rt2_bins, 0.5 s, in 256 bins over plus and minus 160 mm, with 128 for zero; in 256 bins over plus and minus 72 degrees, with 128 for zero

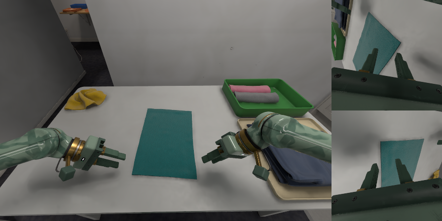R 388 -153 89, 0 57 -82, -21 80 56, 40. L 387 164 81, 4 -77 -64, -22 61 -76, 40. Base. Head 0 45. Camera 192 0 522, 71 0 -71, 0 -100 0

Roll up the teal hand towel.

0 128 128 129 132 143 112 162 130 127 129 126 140 133 161 128 128 128 128 128
